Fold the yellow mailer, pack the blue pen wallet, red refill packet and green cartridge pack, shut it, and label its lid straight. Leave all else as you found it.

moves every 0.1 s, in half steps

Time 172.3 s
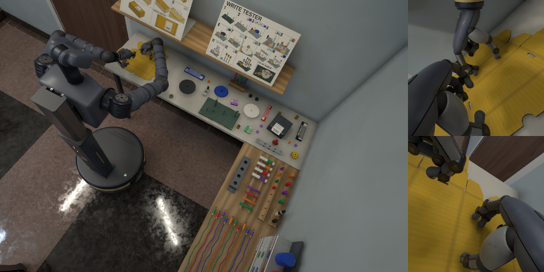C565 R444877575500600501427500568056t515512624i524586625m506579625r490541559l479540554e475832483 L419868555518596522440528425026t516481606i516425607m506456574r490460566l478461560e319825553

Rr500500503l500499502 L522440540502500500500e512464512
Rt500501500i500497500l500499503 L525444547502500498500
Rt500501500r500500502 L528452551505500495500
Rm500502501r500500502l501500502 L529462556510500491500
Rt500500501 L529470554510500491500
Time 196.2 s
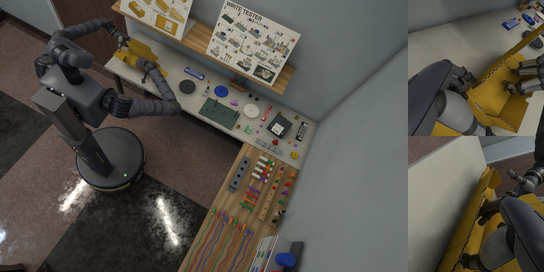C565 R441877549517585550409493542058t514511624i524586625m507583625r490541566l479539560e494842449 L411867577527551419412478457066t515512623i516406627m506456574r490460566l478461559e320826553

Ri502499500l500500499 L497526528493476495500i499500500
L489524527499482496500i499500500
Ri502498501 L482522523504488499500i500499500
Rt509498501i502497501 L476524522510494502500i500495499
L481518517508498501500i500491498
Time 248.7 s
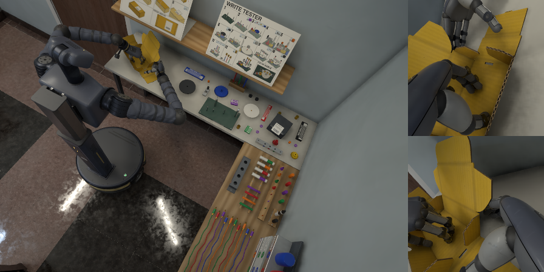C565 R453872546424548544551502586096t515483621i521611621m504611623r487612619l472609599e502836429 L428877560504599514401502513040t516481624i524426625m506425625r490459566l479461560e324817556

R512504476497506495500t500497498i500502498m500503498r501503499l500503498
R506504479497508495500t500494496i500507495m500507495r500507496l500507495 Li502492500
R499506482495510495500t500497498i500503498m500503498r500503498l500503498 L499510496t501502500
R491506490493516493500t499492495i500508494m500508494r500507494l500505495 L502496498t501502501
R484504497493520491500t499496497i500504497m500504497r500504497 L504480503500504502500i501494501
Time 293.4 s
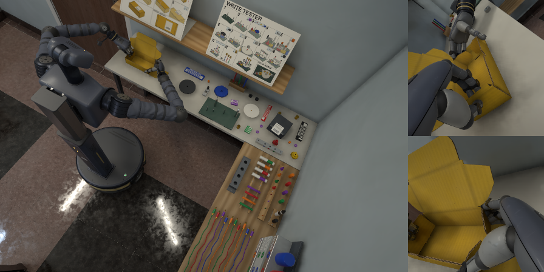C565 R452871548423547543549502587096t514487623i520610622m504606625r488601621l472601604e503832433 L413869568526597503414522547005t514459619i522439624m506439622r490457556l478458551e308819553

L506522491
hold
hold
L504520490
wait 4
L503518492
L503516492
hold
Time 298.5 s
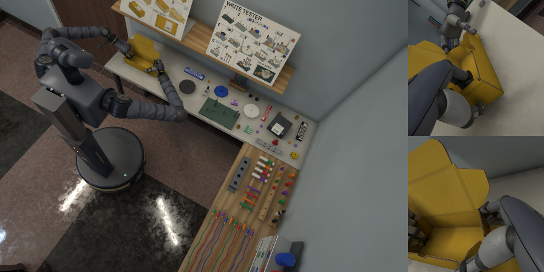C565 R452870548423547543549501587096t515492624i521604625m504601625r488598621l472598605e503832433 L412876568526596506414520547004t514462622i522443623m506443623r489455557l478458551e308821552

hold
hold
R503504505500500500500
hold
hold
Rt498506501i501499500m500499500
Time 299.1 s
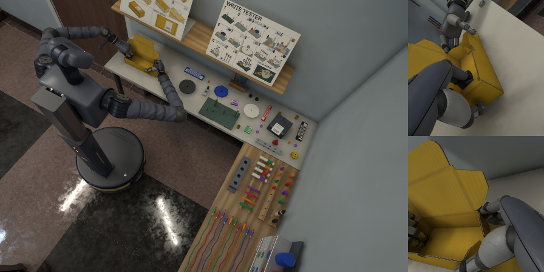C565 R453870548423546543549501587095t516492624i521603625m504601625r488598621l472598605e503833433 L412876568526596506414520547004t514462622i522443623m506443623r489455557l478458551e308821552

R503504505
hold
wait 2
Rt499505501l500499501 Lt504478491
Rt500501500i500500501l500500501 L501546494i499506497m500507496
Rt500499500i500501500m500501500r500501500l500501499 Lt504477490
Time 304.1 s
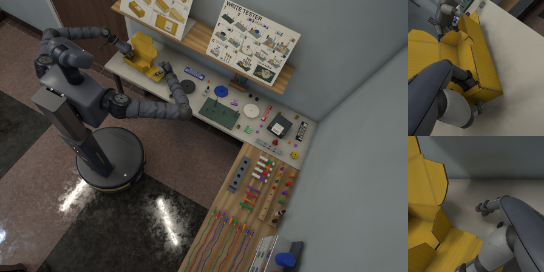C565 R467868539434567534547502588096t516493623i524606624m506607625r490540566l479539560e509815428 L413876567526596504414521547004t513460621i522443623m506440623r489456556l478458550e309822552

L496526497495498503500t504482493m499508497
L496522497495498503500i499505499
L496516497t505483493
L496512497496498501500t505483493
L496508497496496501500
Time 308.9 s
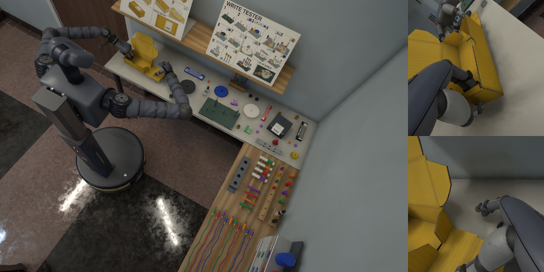C565 R468868540434567534547502588096t515494623i524604625m506605625r490540566l479539560e509815428 L413876567525597503413521545004t513461622i523443623m506440624r489456557l478458551e308821552

R504488499498486489500m500488500 L500504500501500504500
R504484499498482486500i500496500m500495500 L502504498503498507500
R503482496497482483500i500498500m500495500 L502504498507496509500
R503480494497480483500t500504500i500496500r500500499l500500499e503476507 L502504498506496511500
R503480494497480483500t499500500i500498500 L502504500506494513500
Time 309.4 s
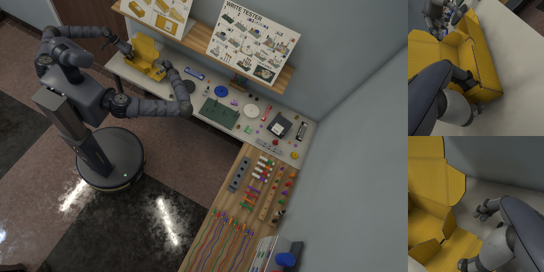C565 R469864538439576522532499595073t515504624i524590625m506592625r490540566l479539560e510809429 L413876566518598508411513544004t513460622i523442623m506440624r489457556l478458550e310818553

R503480494497480483500t500499500 L500504502506490511500
R503480494497480483500 L497504504507490509500
R503480496497480483500 L497504504507490509500
R503482496496480485500r500500501 L497504504505488509500e505480505
R503482494496480485500l500500501 L497504504501488504500
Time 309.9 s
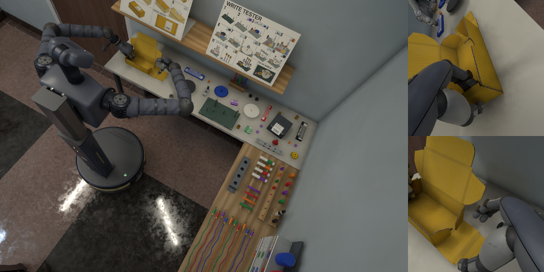C565 R470859536449585509513498599073t515503624i524590625m506591625r490540566l478539559e510806431 L413876567508598516407502536004t513460622i523442624m506440624r489457556l478458550e312813555

R503482494497480483500 L495504503500490502500
R503482496496482485500 L495504503
R501484496498486488500 L495504503500496500500
R500492498499492492500 L495504503500496500500
hold
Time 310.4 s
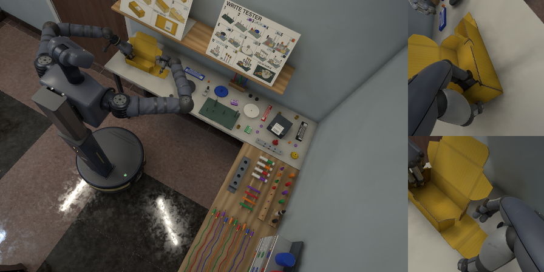C565 R471855535459591500499499600073t515503624i524590625m506591625r490540566l478539560e510804433 L412876568507598516405502531004t514460622i523442624m506440624r489457556l478458550e311812555

hold
hold
hold
L498504502500502500500
L498504502500504500500
L498504502498506502500
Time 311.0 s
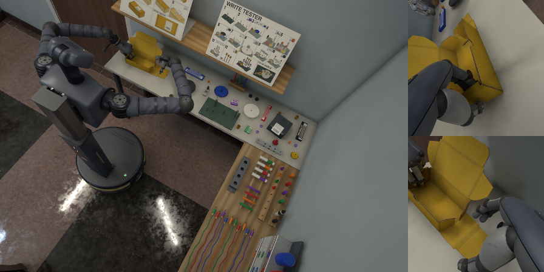C565 R471855535459591500499499600073t515503624i524590625m506591625r490540566l478539560e510804433 L412876568508598516406502533004t514460622i523441624m506440624r489457556l478458550e311813555

L498504502498506502500t502487495i499507498m500508497
L498504502500504500500t501496498i500503499m500503499
Lt500501500i500499500m500499500
Lt500502500i500498500m500498500
Lt500503500i500497500m500497500
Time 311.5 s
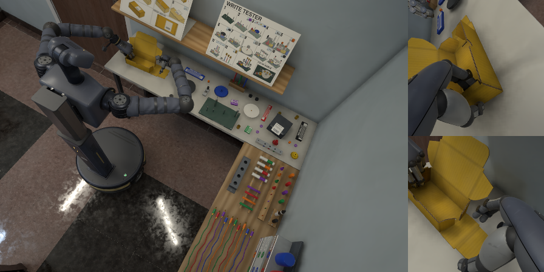C565 R471855535459591500499499600073t515503624i524590625m506591625r490540566l478539560e510804433 L412876568508598516407502536009t514462622i523439624m506438624r489457556l478458550e311813555

Lt500504500i500496500m500496500
Lt501510501i500492500m500493500r500502503l500502504
Lt501510502i500493501m500495501r500502504l500501503
Lt501508502i500497501r501502509l501502506
Ll501501503
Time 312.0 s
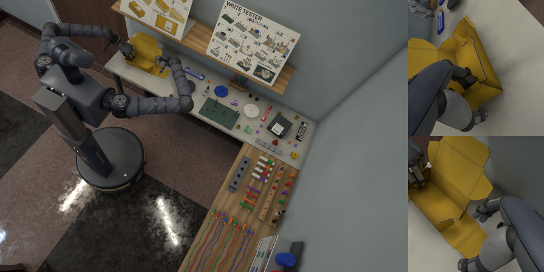C565 R471855535459591500499499600073t515503624i524590625m506591625r490540566l478539560e510804433 L412876568508598516407502536027t515473624i523431625m506431625r490459561l478460555e311813555

Lt500502500r500501507
Li501500500r500500508l500500502
Lt500501500r500500508
L500506502r500499507
Ll500500502
L500506500r499499505
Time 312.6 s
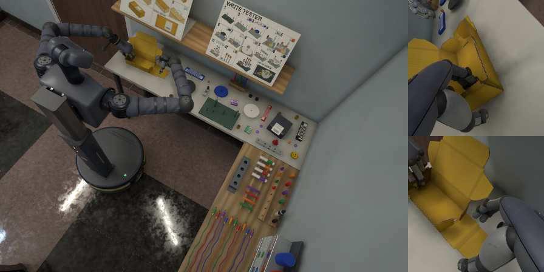C565 R471855535459591500499499600073t515503624i524590625m506591625r490540566l478539560e510804433 L412875568509598516407502536029t515475624i524432625m506431625r491461569l478461559e311813555

Lr499499504
Lr499499502
L500506500
Lr500499501
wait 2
L501498496494504497500t500501500i500499500m500499500r500499501
L501490494490506490500r500499500
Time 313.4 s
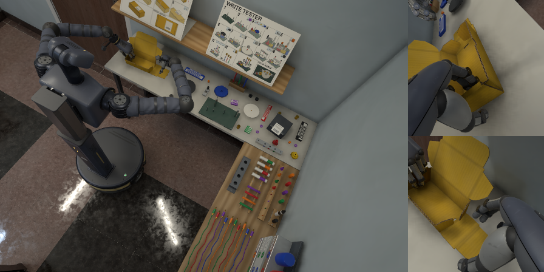C565 R471855535459591500499499600073t515503624i524590625m506591625r490540566l478539560e510804433 L412874567511599513407505537030t514476624i524431625m506431625r490460569l478461560e311813555

L501484494488508488500
L501480494490508488500r500500498
L501488496495504493500r500500498
L500496498r500500498
hold
hold
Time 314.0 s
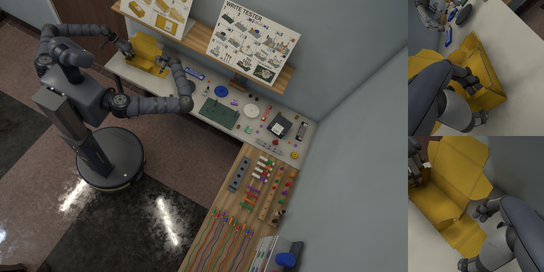C565 R471855535459591500499499600073t515503624i524590625m506591625r490540566l478539560e510804433 L413871566518598507409514540031t514476624i524431625m506430625r490459567l478461560e309816554

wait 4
L498500498
hold
L500500500
hold
Rt500499500i500503499
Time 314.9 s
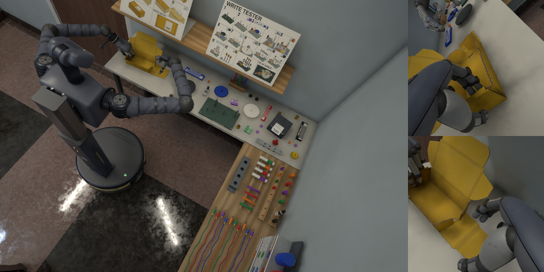C565 R471855535459591500499499600073t515503624i524590625m506591625r490540566l478539560e510804433 L413871566518598507409513540031t514476624i524431625m506430625r490459567l478461560e308816554

Rt500489499i500513497m500507499r500499504l501500501
Rt499477495i498521493m499517496r499509528l501499514
Rt499469488i498529487m498527490r495546547l497521540
Rt502474485i498526485m498526488r498581534l491560539
Rt501483487i499517489m499522488r499578507l490583507
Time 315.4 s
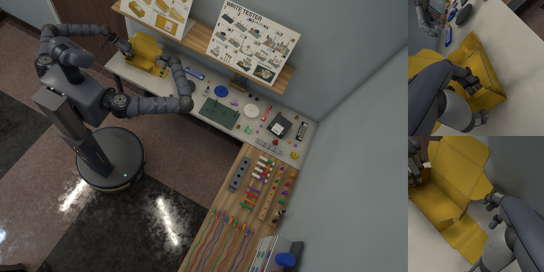C565 R471855535459591500499500600096t515471614i522622613m505618616r488583615l475561602e510804433 L413871566518598507409513540031t514476624i524431625m506430625r490459567l478461560e308816554

Rm499511493l493561485
Rt499497496m500506495r501517492l499528481
Rm500502498r500506497l501508491
R499508504499504506500t500500499 L500506500t501498500m500501500r500500499l501500500
R496520511502514514500l500502497 L500516500501498504500t501490498i499504499m500505498r500500498l501500499
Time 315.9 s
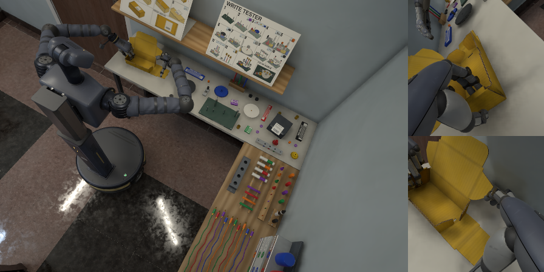C565 R471856536456590501501500600096t515464606i521629607m504630608r488631605l470624585e510804433 L413872566517598507409513540029t515475624i524431625m506431625r490459566l479461560e309816554

R493532519504526523500 L502520502503498507500t501497499i499500500m500502499r500500499l501500500
R492542523505532529500 L502516500t501490498i499505500m500505499r500500498l500500499
R492546525505534533500 L500512500t500503501i500500501m500500501r500500501l500500501
R490546525505534533500 L500512500t500497500i500501500m500501500r500501500l500500499
R485544526505532531500e496520511 L498512500t499506501i501499500m500498501r500500502l500500501
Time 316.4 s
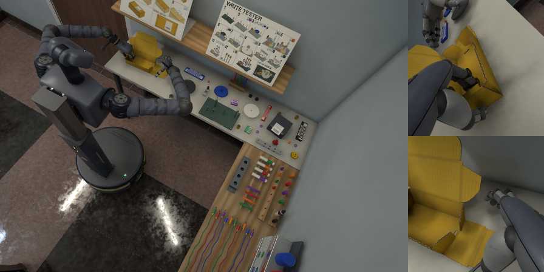C565 R467867543436574521531500595096t515464606i521629607m504630608r488631605l470623586e509812434 L413875566516598509409511540020t516469623i523434625m506435625r490460564l479461559e310817554

R481542529507530532500 Lr500500502e500500500
R471530530507520528500 Lt500504501r500500503
R461518526507508521500
R457508525508500515500
R457504525508496512500 Lr500500503
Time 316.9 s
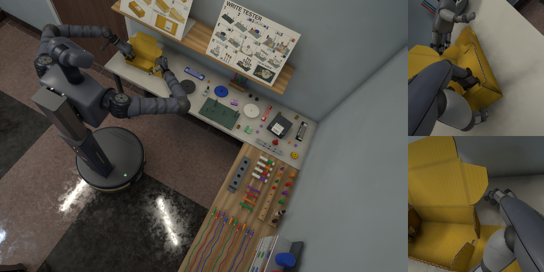C565 R457872550424557533541502591096t515464606i521629607m504630608r488631605l470623586e507818440 L413875566516598510409511540025t515473624i524433625m506433625r490460565l478461560e310816554

R469502517505496509500t500501501r500496503l500499501
R486500508503498505500t500506505i500497502m500498501 Lr500501504
R498500502502500502500t500504505i500496504m500495504r500494505l501496504
R500500500501500504500i500496504r500495504
Rt500508506i500490508m500490508r500495504l501496504 Lr500500503
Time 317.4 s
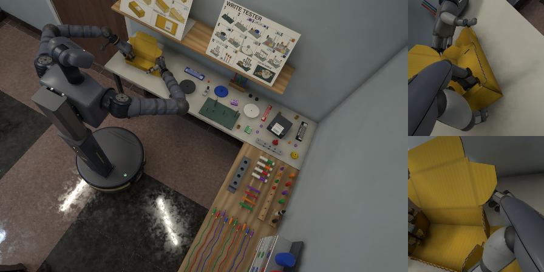C565 R454872552421552533540502592096t515468611i521626611m504625612r488624610l472616593e505823441 L413875566516598510409511540025t515473624i524433625m506433625r490461566l478461560e310816554

R500502500502500502500t500505503i500498501m500499500l500501499
R500500502502500502500t500509505i500496502m500499500r500497502l500501499 Lr500499503
Rt500515507i500493503m500497501r500497502l499500500
R500500502502500502500t500513506m500496502l500499500
R500500500501500504500t500513505i500492503m500495502r500498502
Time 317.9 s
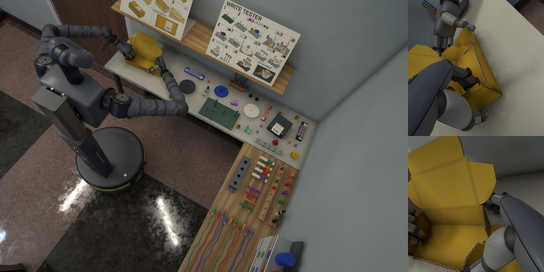C565 R454872552420550534540502592096t515484620i520615616m504620615r488619614l472614595e505826440 L413875566516598510409511540025t515473624i524433625m506433625r490460566l478461560e310816554

R500502500501500504500t501512504i500495502l500501499
Rt501513503i501494503m500496502r500497502l499500500
R499500504502500502500t501511502i501494503m500496502r500497502l499500500
Ri500492504m500496503r500496502l499499501
R498502500502500502500t500506501i500492504m500496503r500497502l500499501
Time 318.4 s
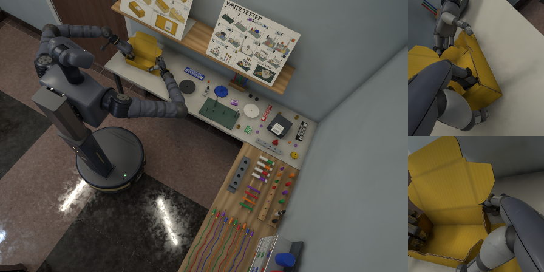C565 R454872552419547535540501592096t515495623i520611619m504614618r488615617l472611598e504830438 L413875566516598510409511540025t515473624i524433625m506433625r490460566l478461560e310816554

Rt500506502i500491504r500497502l500499501
Rt499507502i501490504m500496502r499496502l500497502
R498500502t499509501i501489504m500496502r499496502l500497502
Rt499510501m500496502r500497502l500497502
Rt499511501i501489504m500497502r500497502
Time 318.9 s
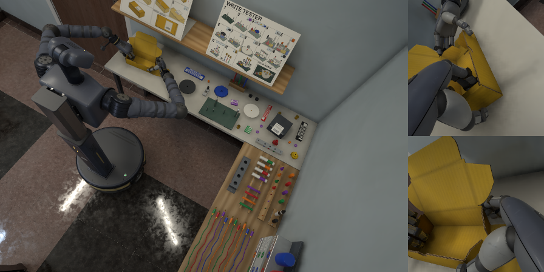C565 R454872552419547535541501591096t515496623i520610620m504608621r487610620l472607600e503831438 L413875566516598510409511540025t515473624i524433625m506433625r490460566l478461560e310816554

Rt500512501i501488504l500498502
Rt500511501i500492503m500498501r500497501
Rt501513502i500489504m500491503r500496501l500497502
Rt501519504i500484506m500489504r500490501l500493504
Rt501520504m500490503
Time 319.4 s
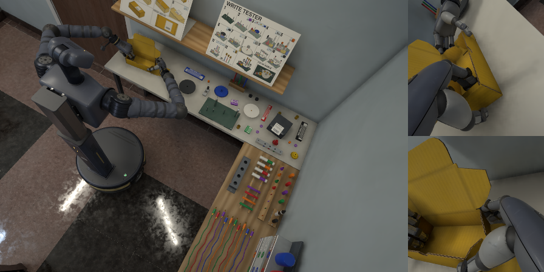C565 R455871552419547536541501591091t514498625i520604625m504603625r487601622l472601604e503831438 L413875566516598510409511540025t515473624i524433625m506433625r490460566l478461560e310816554

Rt501522503m500492501
Rm500494500
Ri500486503 L498502500498500500500t500508500i500492500m500492500
L496488497501498496500r499500503
L496474497502498490500
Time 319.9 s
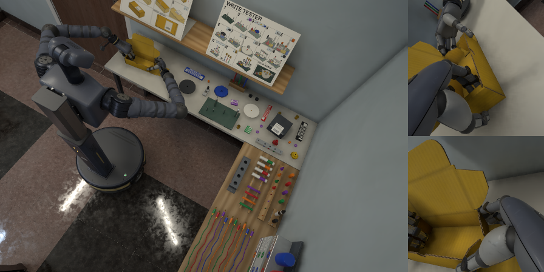C565 R454871552419546535540501591092t515496625i521604625m505602625r487598622l472598606e503831438 L413874566517598510409512539037t515479625i524427625m506427625r490460568l478461560e308816554

L496462499504498489500r500500499
L494460499504496489500m500499500
Rt501525502i499488503 L494462501504496490500r501500498e476482496
R498504498498500500500 L483470505499494496500
R497504495498502500500 L465474514494488501500r500500499
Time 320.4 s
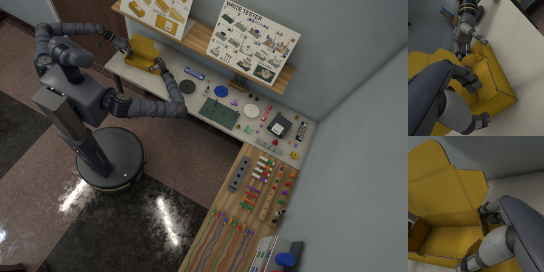C565 R454871552419547535541501591091t515497625i521604625m505602625r487598622l472598606e503830438 L410864567525596513408519535041t515481624i524425625m506425625r490460567l479461560e302813552

R493504495498504500500 L445478523485482508500
R491504492498506500500e518436523 L429482537475474514500
R488502490500506502500 L433486546467470517500
R492502488500506502500e511410540 L453490549459468513500
R498502488498508500500i498489503m500494501e503422541 L474496546456468511500
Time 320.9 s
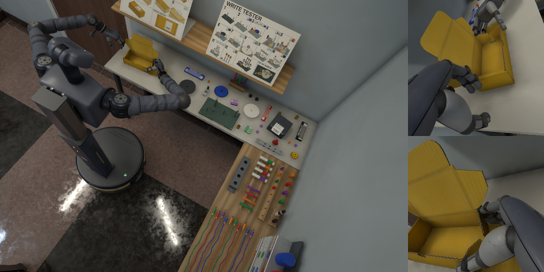C565 R451871550421546540546501589091t515497625i521604625m504602625r487598622l472598606e507814445 L394860577513598488401513504041t515481624i524425625m506425625r490460566l479461560e294809550

R500504488498508498500e500448526 L484498546454468510500
R498504489498508500500e500470512 L486498544454468510500
R495504491498506500500 L487500542454466510500
L491502541454464508500
L495502540454462508500
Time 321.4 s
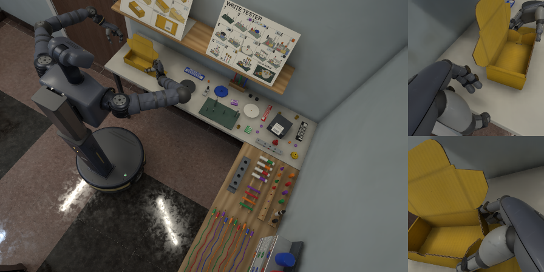C565 R451871548424547545551501586091t515498626i521605625m505603625r487598622l472598606e507805449 L391859587515585450405499469041t515481624i524425625m506425625r490460566l479461560e301810552

Rm500492501 L506502537454460506500e531504509
L520504536455458503500e535504510
L535504534458456499500
L547506532458454495500
L555506532459454493500
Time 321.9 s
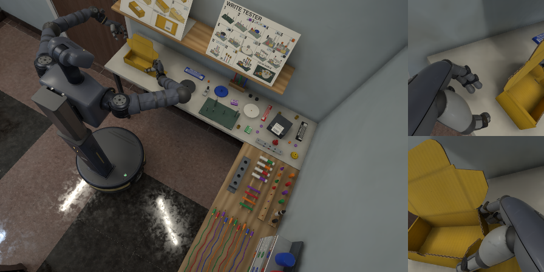C565 R451871548424547544551501586091t515498626i521605625m505603626r487598622l472598606e507805449 L400859596541558430425478438041t515481624i524425625m506425625r490460566l479461560e311813555

L558506530461456493500
L552504527465460494500
L541502521470468495500
L524502514480478497500
L509502506
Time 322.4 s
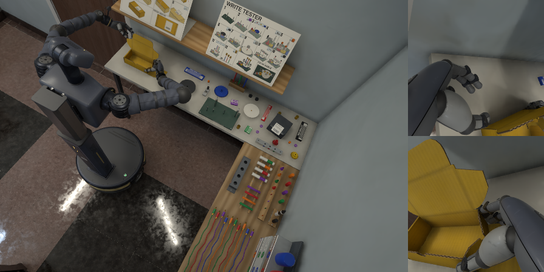C565 R451871548424547544551501586091t515498626i521605625m505603626r487598622l472598606e507805449 L412859602564537432444462426041t515481624i524425625m506425625r490460566l479461560e318818555

L502500500
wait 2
Rt501511502i499495502m500496501
Rt499500500i500501500m500500501
Rt500499500i500502500m500502500r500502500l500501499
Rt500499500i500503499m500503500r500503500l500503499
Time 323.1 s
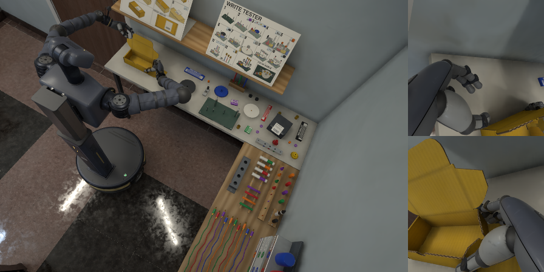C565 R451871548424547544551501586095t515495625i521606624m505605626r487599622l473598606e507805449 L412859602564537433444463426041t515481624i524425625m506425625r490460566l479461560e318818555

Rt500498499i500504498m500504498r500505500
Rt500491496i500507496m500507496r500512497l499508495
R500500500t500487494i500508495m499507495r500512496l499513491
Rt500488495i500508495m499505497r500509496l499512491
Ri500506496l500506496
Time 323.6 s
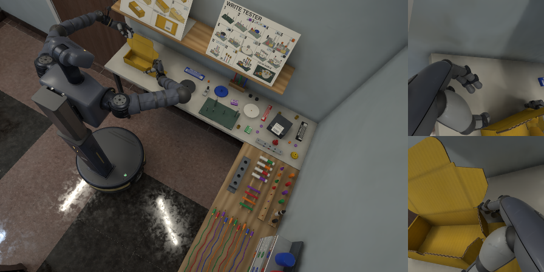C565 R451872548423547544550501586096t515483620i521612621m504613621r487613618l472612596e507805449 L412859602564537433444463426041t515481624i524425625m506425625r490460566l479461560e318818555

Rl500501500
hold
Rl500498501
Rt500499500
hold
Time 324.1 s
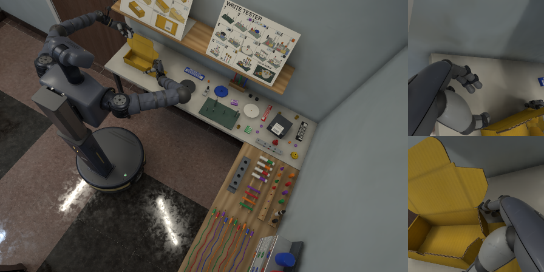C565 R451872548423547544550501586096t515480619i521612621m504613621r487614617l472611597e507805449 L412859602564537433444463426041t515481624i524425625m506425625r490460566l479461560e318818555

R509496495498500498500t500505503i500495502m500496503r500495503l500495504
R529488487495498491500t500506503
R542480481492494485500t500513504i500489503m500488503r500488503l500490507
R547476475491490482500t500513503i501487501m500487502r500488502l500489506
R539472476490482476500t500508502i501490500m500489501r500490501
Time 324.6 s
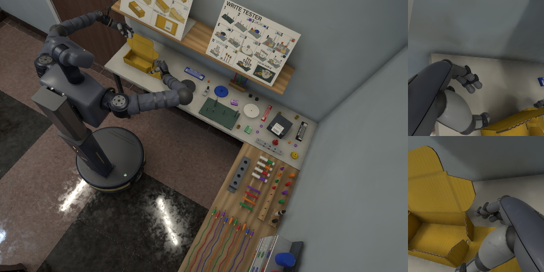C565 R461868543428558537546501589088t515494624i521594627m504600625r487600621l472599605e509799443 L412859602564537432444463426041t515481624i524425625m506425625r490460566l479461560e318818555

R520468479491472468500i500493499m500488501r500487500
R501464482492464464500i500491499m500488500r500488500
R493464481492462464500t500502500i500489500m500488500r500488500l500494503
R489466484494460464500t500510500i500489500m500488500r500487500l500485503
R486470487496460463500t500512500i500488500m500488500r500488500l500481502
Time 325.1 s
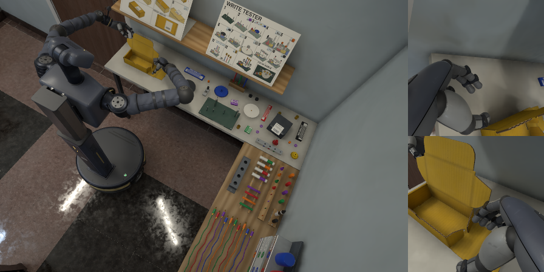C565 R461859537444582509512497599064t515502625i521580626m504581625r487581621l472585609e509790439 L412859602564537432444463426041t515481624i524425625m506425625r490460566l479461560e318818555

R478476496500460464500t500511500i500488500m500488500r500488500
R468484507506460463500t500511500i500488500m500488500r500488500l500489500
R460492518512460464500t500511500i500495500m500488500r500489500l500489500
R453498525518460467500t500511500i500494500m500495500r500495500l500494500e481480552
R451502526519460469500t500512500m500496500r500497500l500495500e479482553
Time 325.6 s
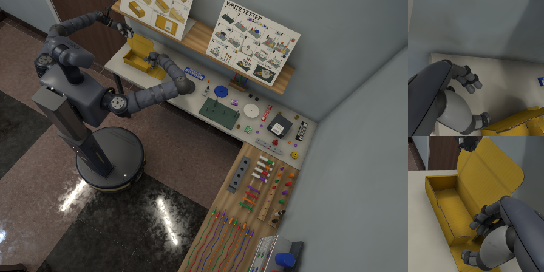C565 R453857540471596502476491597034t515517625i521567626m504565626r487566621l472568609e506784449 L412859602564537433444463426041t515481624i524425625m506425625r490460566l479461560e318818555

R451504528519460469500t500512500e477484553
R453506528519460469500t500503499i500497499m500497499e475486553
R453506528519460469500t501510497i500494498m500496498r500499500
R459506526519464473500t500503500i500499500m500499500
R466508523514468478500t500511498i500496499m500498500
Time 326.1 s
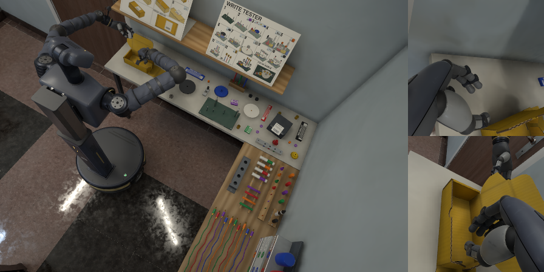C565 R441859548499599515436488576016t516531624i521561625m504562625r487564621l472566609e499781463 L412859602564537433444463426041t515481624i524425625m506425625r490460566l479461560e318818555

R472510520511472484500t501516495i500493498m500497499
R478512521508474487500t499498501i500503501m500502501
R483516519506476487500m500503501
R483516517506480489500
R485526514505482493500t500494501i500504500m500503500r500502500l500502500
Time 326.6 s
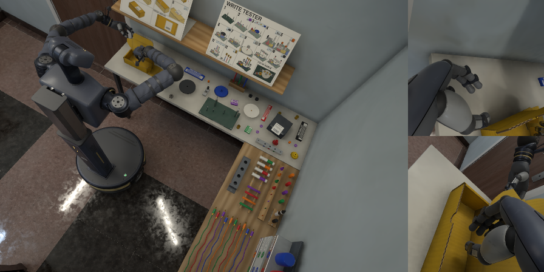C565 R435863554507597522419492559018t515531624i521563626m504563625r487564621l472566609e495786471 L412859602564537433444463426041t515481624i524425625m506425625r490460566l479461560e318818555

R490544509503484494500e490534521
R497552506501490496500i500502500r500502500
R498548502500494498500
R498538500
R500532500
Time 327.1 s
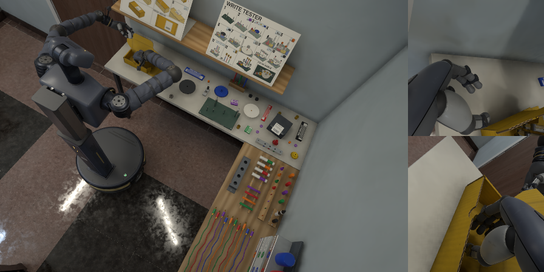C565 R434874555508597524415494553022t515528624i521566625m504565625r487566622l472568609e493794475 L412859602564537433444463426041t515481624i524425625m506425625r490460566l479461560e318818555

R500530500
R500528500
R500530498
R502530500
hold
